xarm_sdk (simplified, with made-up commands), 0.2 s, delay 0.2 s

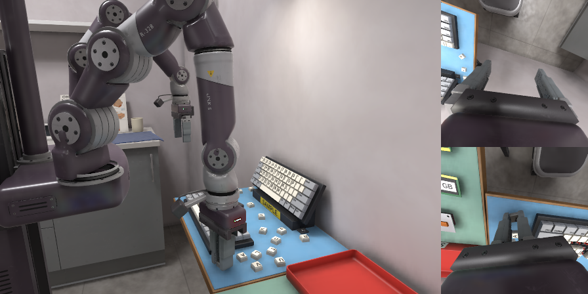R 284 -362 18, -1 0 -100, -20 98 0, 17. L 382 177 177, 0 0 -100, 0 100 0, 94. Base. Camera 67 -816 369, 42 88 -22, 90 -44 -2
right.set_servo_cartesian([283.6, -361.9, 18.0, 179.8, -0.4, -168.7])
right.set_gripper_position(155)
left.set_servo_cartesian([382.3, 177.3, 177.2, 179.9, -0.1, 180.0])
left.set_gripper_position(850)
base.move(0.0, 0.0, 0.0)

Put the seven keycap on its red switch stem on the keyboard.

right.set_servo_cartesian([298.7, -335.1, 52.1, 180.0, -0.2, -171.3])
right.set_gripper_position(111)
left.set_servo_cartesian([382.1, 177.4, 177.3, 179.9, -0.1, 180.0])
base.move(0.1, 0.0, 0.0)
